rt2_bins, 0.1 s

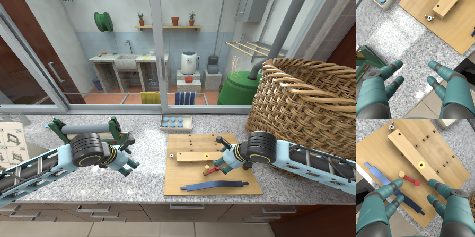R 415 -198 162, 39 14 -91, 72 -66 20, 49, tips 19 -33 131, 19 33 131, -19 33 131, -19 -33 131. L 413 202 163, 38 -14 -91, -73 -65 -20, 50, tips 19 33 131, 19 -33 131, -19 -33 131, -19 32 131. Base. Camera 138 -2 631, 76 -1 -65, -2 -100 0

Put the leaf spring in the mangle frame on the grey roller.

0 128 128 128 128 128 128 141 128 128 128 128 128 128 128 128 128 128 128 128 128 128 128 128 128 128 141 128 128 128 128 128 128 128 128 128 128 128 128 126 107 127
